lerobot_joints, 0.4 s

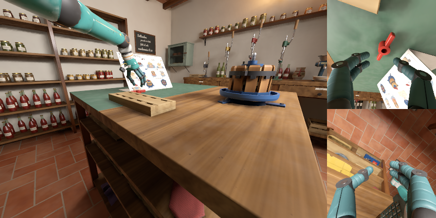R joints 120 70 -82 95 -75 91 16, 531 -213 133, 0 -1 -100, -81 -59 1, 37, tips 0 -28 146, 12 26 146, -12 26 147. L joints 92 90 -81 40 -64 63 74, 571 707 67, 39 9 -92, -24 97 -1, 53, tips 0 36 145, 12 -34 146, -12 -35 147. Torso joints 403. Base. Head 46 17. Camera 164 67 135, 67 68 -30, 72 -70 0
{"right_j1.pos": 120.3, "right_j2.pos": 69.8, "right_j3.pos": -82.4, "right_j4.pos": 95.4, "right_j5.pos": -74.6, "right_j6.pos": 90.9, "right_j7.pos": 15.5, "right_grip.pos": 29, "right_thumb_x.pos": 0.0, "right_thumb_y.pos": -27.6, "right_thumb_z.pos": 145.6, "right_index_x.pos": 11.5, "right_index_y.pos": 26.0, "right_index_z.pos": 146.2, "right_middle_x.pos": -11.5, "right_middle_y.pos": 26.4, "right_middle_z.pos": 146.8, "left_j1.pos": 91.9, "left_j2.pos": 89.9, "left_j3.pos": -81.0, "left_j4.pos": 40.4, "left_j5.pos": -64.4, "left_j6.pos": 62.6, "left_j7.pos": 73.7, "left_grip.pos": 42, "left_thumb_x.pos": 0.0, "left_thumb_y.pos": 35.7, "left_thumb_z.pos": 145.2, "left_index_x.pos": 11.5, "left_index_y.pos": -34.3, "left_index_z.pos": 146.3, "left_middle_x.pos": -11.5, "left_middle_y.pos": -34.9, "left_middle_z.pos": 146.6, "t1.pos": 402.7, "forward.pos": 0.0, "left.pos": 0.0, "turn_left.pos": 0.0, "pan.pos": 45.7, "tilt.pos": 17.2}

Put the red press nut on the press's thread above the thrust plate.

{"right_j1.pos": 120.3, "right_j2.pos": 69.7, "right_j3.pos": -82.4, "right_j4.pos": 95.4, "right_j5.pos": -74.6, "right_j6.pos": 90.9, "right_j7.pos": 15.5, "right_grip.pos": 29, "right_thumb_x.pos": 0.0, "right_thumb_y.pos": -27.7, "right_thumb_z.pos": 145.6, "right_index_x.pos": 11.5, "right_index_y.pos": 25.6, "right_index_z.pos": 146.1, "right_middle_x.pos": -11.5, "right_middle_y.pos": 25.9, "right_middle_z.pos": 146.7, "left_j1.pos": 91.4, "left_j2.pos": 88.3, "left_j3.pos": -80.7, "left_j4.pos": 37.0, "left_j5.pos": -63.8, "left_j6.pos": 63.0, "left_j7.pos": 71.7, "left_grip.pos": 43, "left_thumb_x.pos": 0.0, "left_thumb_y.pos": 36.6, "left_thumb_z.pos": 145.2, "left_index_x.pos": 11.5, "left_index_y.pos": -34.6, "left_index_z.pos": 146.3, "left_middle_x.pos": -11.5, "left_middle_y.pos": -35.2, "left_middle_z.pos": 146.7, "t1.pos": 402.7, "forward.pos": 0.0, "left.pos": -0.1, "turn_left.pos": 0.0, "pan.pos": 45.6, "tilt.pos": 17.2}
